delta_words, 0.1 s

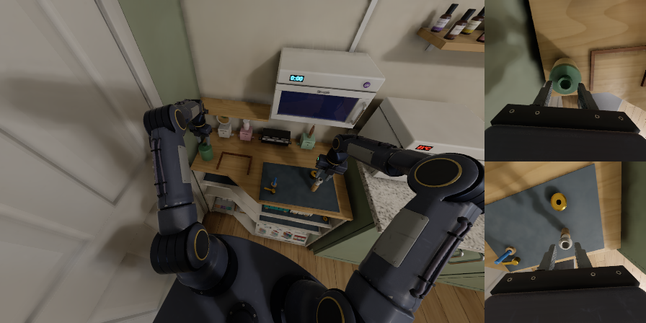R 380 649 417, 0 100 0, 93 0 -37, 36. L -219 656 656, 0 100 -1, 93 0 -37, 50. Base. Camera 786, 0 79 62, 100 0 0

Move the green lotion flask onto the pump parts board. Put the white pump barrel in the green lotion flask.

R down 4 tipaway 0 L right 0 tipaway 0 B500500500
